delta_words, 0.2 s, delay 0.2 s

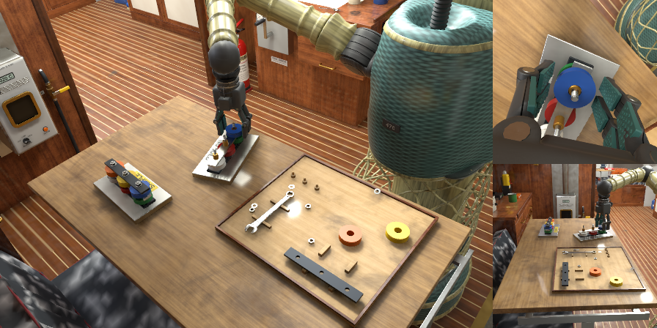R -103 737 1044, 0 100 0, 95 0 -30, 64. Camera 1653, -6 64 76, 100 9 0

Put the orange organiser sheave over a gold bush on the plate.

R right 1 up 35
